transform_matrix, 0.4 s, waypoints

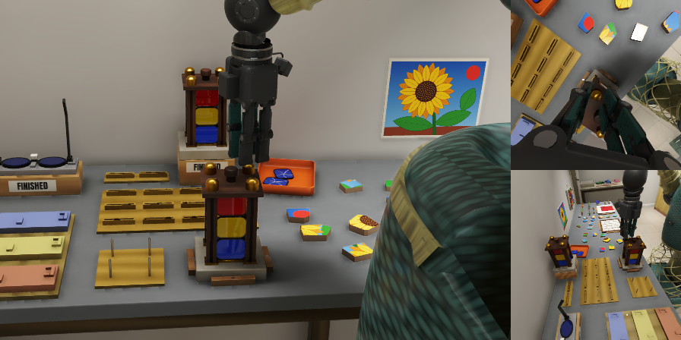R 584 194 995, 0 0 -100, -95 -31 0, 25. Base. Camera -481 383 1426, 90 -17 -40, -17 -98 3
matrix: 0.307 -0.952 0.004 0.584 -0.952 -0.307 -0.002 0.194 0.003 -0.003 -1.000 0.995; gripper: 0.025
base: 0.000 0.000 0.000

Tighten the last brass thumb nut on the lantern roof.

matrix: 0.908 -0.419 -0.003 0.583 -0.419 -0.908 0.001 0.194 -0.003 0.001 -1.000 0.995
